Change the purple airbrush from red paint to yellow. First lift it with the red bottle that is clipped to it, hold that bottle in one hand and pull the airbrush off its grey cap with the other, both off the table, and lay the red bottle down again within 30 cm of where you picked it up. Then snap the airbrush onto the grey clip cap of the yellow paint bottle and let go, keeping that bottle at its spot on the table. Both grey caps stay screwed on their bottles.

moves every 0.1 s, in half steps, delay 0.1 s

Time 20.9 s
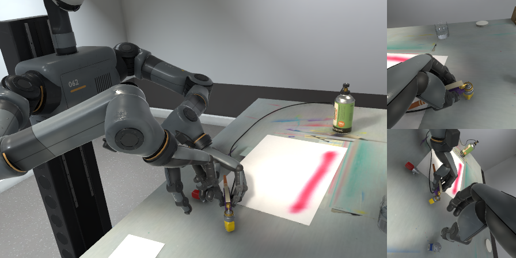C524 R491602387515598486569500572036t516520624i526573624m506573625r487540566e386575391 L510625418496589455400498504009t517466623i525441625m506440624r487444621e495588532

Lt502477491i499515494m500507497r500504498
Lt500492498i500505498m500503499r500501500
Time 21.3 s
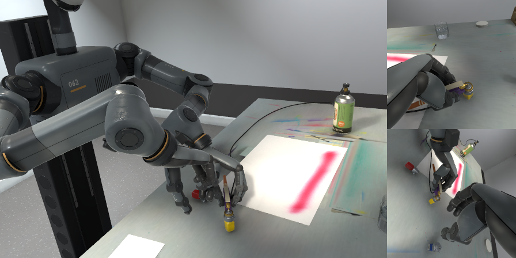C524 R491602387515598486569500572036t516520624i526573624m506573625r487540566e386575391 L510625418497589455400498504011t517468623i525440625m506440625r487444621e495588532

Lt500501500i500498500m500498500r500498500
Lt500501500i500498500m500498500r500497500
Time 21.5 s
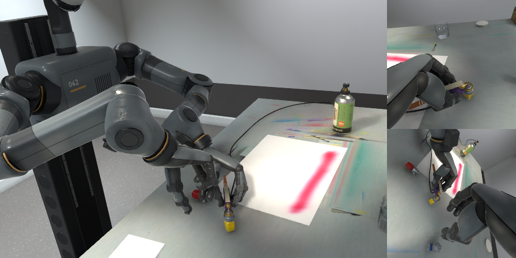C524 R491602387515598486569500572036t516520624i526573624m506573625r487540566e386575391 L510625418496589455400498504014t517469623i525439625m506439624r486442621e495588532

Lt500505500i501494500m500494500r499493500
Lt500506500i501494500m500494500r499491500
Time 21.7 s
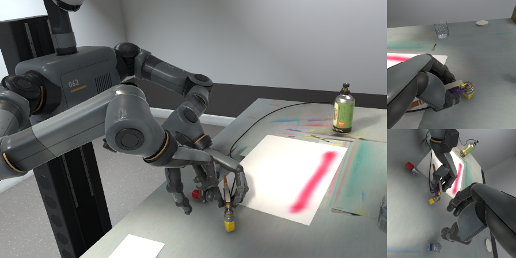C524 R491602387515598486569500572036t516520624i526573624m506573625r487540566e386575391 L510625418496589455400498504017t517470623i525437625m506436624r486439621e495588532

Lt500504500m500496500
hold
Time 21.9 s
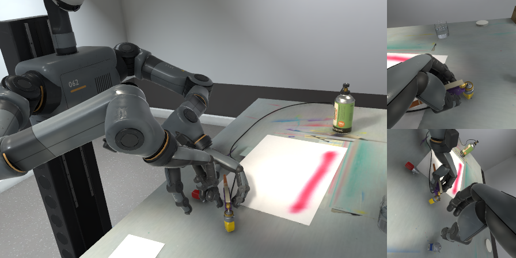C524 R491602387515598486569500572036t516520624i526573624m506573625r487540566e386575391 L510625418496589455400498504025t517474624i525433625m506433624r486434621e495588532

hold
hold
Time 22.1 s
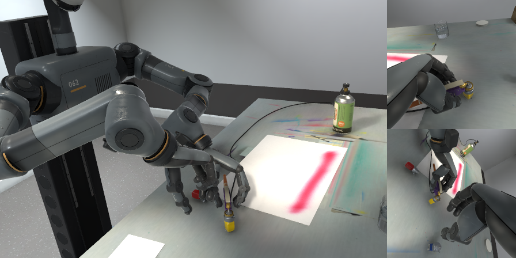C524 R491602387515598486569500572036t516520624i526573624m506573625r487540566e386575391 L510625418496589455400498504025t517474623i525432625m506432625r486433621e495588532

L501490504t500502500i500498500m500497500r500497500
L500478510t500504500i500496500m500495500r500495500
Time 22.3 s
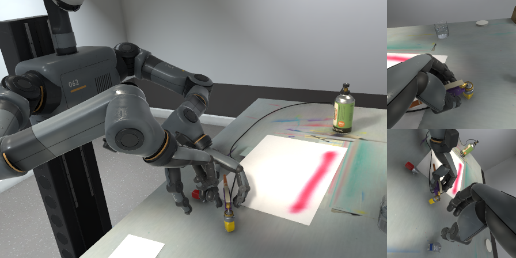C524 R491602387515598486569500572036t516520624i526573624m506573625r487540566e386575391 L510624419496589455400498504026t517474623i525432625m506432624r486432621e495588532

L501464516t500504500m500496500e511484514
L502448521e515476517
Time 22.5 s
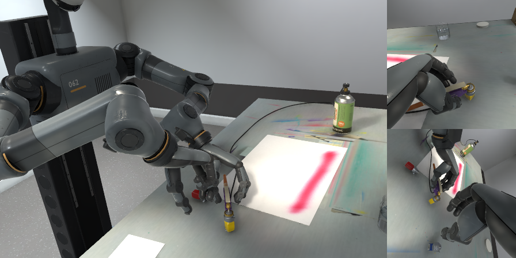C524 R491602387515598486569500572036t516520624i526573624m506573625r487540566e386575391 L510621420496589455400498504032t517477623i526429625m506428625r485428621e497587533

L502432519e516470513
L502418513
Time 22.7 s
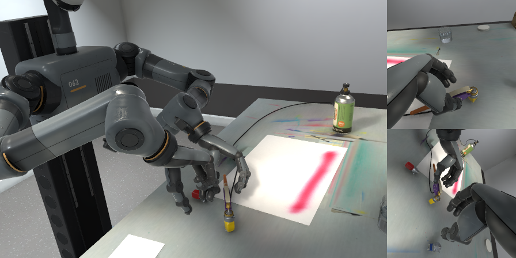C524 R491602387515598486569500572036t516520624i526573624m506573625r487540566e386575391 L510613423496589455400498504034t517478623i526428625m506428625r485428621e498583535

L501412506
L500410502
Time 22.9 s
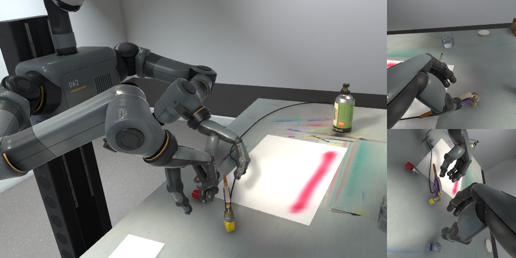C524 R491602387515598486569500572036t516520624i526573624m506573625r487540566e386575391 L511604423496589455400498504034t517478623i526428625m506428625r485428621e499580535

L498430502
L500456500e503476494
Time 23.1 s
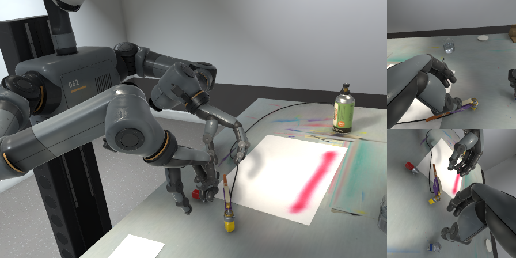C524 R491602387515598486569500572036t516520624i526573624m506573625r487540566e386575391 L510595423496589455400498504034t517478623i526428625m506428625r485428621e500577534

L500480500e503482496
L500494500500500498500
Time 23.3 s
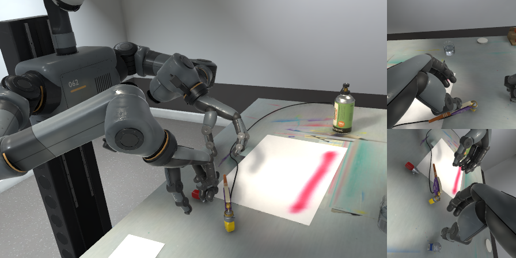C524 R491602387515598486569500572036t516520624i526573624m506573625r487540566e386575391 L510593423496589455400498504034t517478623i526428625m506428625r485428621e500574533

R500500500
hold
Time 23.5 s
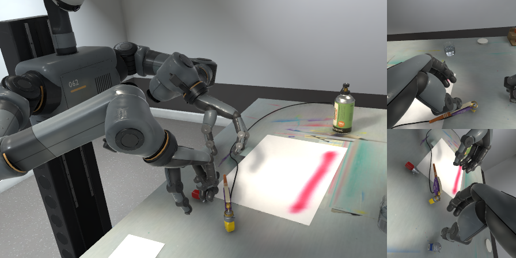C524 R491602387515598486569500572036t516520624i526573624m506573625r487540566e386575391 L510593423497589455400498504034t517478623i526428625m506428625r485428621e500574533

hold
hold
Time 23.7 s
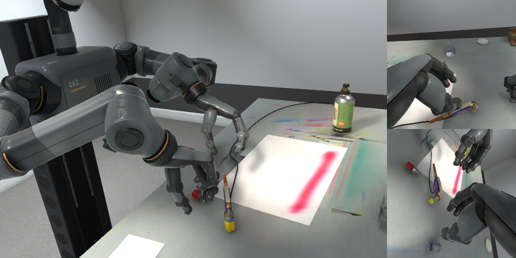C524 R491602387515598486569500572036t516520624i526573624m506573625r487540566e386575391 L510593423497589455400498504034t517478623i526428625m506428625r485428621e500574533

hold
hold
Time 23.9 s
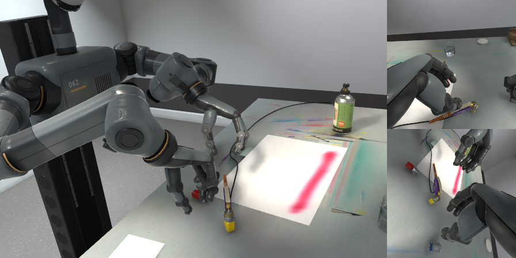C524 R491602387515598486569500572036t516520624i526573624m506573625r487540566e386575391 L510593423497589455400498504034t517478623i526428625m506428625r485428621e500574533

hold
hold
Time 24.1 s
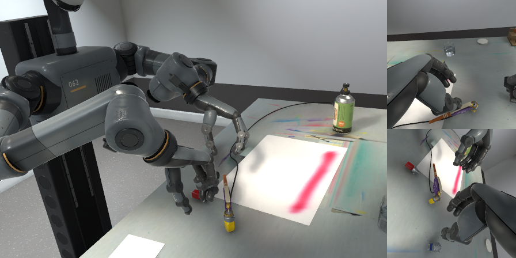C524 R491602387515598486569500572036t516520624i526573624m506573625r487540566e386575391 L510593423497589455400498504034t517478623i526428625m506428625r485428621e500574533

hold
hold
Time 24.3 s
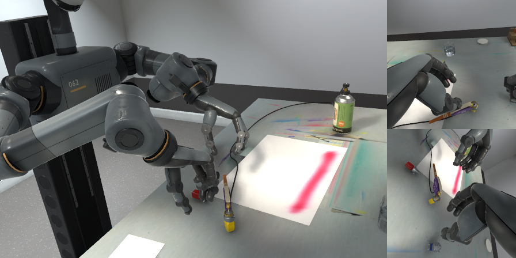C524 R491602387515598486569500572036t516520624i526573624m506573625r487540566e386575391 L510593423497589455400498504034t517478623i526428625m506428625r485428621e500574533

done
